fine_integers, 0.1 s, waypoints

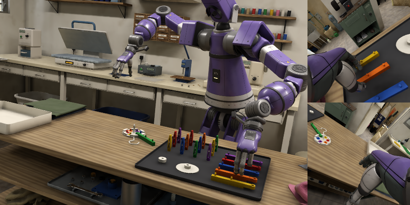R 370 -389 222, 0 0 -100, 95 30 0, 96, tips 15 -12 123, 21 106 124, 4 106 125, -13 107 122. L 482 519 46, 0 0 -100, -89 -45 0, 36, tips 15 -21 125, 24 -72 126, 6 -72 126, -10 -40 66. Base. Camera 1414 1124 489, -63 -75 -22, -77 63 9
37040,-38914,22183,18608,25273,-46,9600,1497,-1204,12306,2108,10565,12424,398,10633,12532,-1252,10668,12163,48159,51945,4642,26758,-16449,52,3602,1468,-2083,12472,2390,-7155,12601,600,-7214,12551,-1014,-4019,6579,0,0,0

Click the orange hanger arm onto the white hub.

37036,-38863,22199,18610,25276,-48,9600,1492,-1200,12307,2112,10562,12425,393,10631,12533,-1256,10666,12164,48184,51816,3142,26775,-16496,57,2423,1461,-2701,12471,2390,-6455,12601,675,-6777,12551,-1012,-3946,6455,24,-5,-5
